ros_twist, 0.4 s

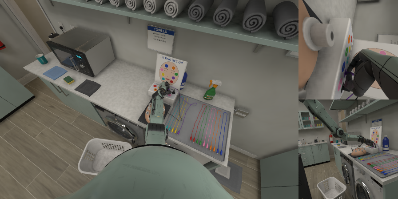R 856 -92 85, 40 -72 -57, 89 46 4, 0, tips 19 45 128, 24 68 131, 8 54 76, -14 51 68. Base. Camera 104 7 911, 60 7 -80, 11 -99 0

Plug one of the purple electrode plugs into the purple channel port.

twist: {linear: {x: 0.002, y: 0.001, z: 0.010}, angular: {x: 0.00, y: 0.00, z: 0.00}}
gripper: {position: 0.000}
thumb: {thumb_x: 0.000, thumb_y: 0.000, thumb_z: 0.000}
index: {index_x: 0.000, index_y: 0.000, index_z: 0.000}
middle: {middle_x: 0.000, middle_y: 0.000, middle_z: 0.000}
ring: {ring_x: 0.000, ring_y: 0.000, ring_z: 0.000}
cmd_vel: {linear: {x: 0.000, y: 0.000}, angular: {z: 0.000}}
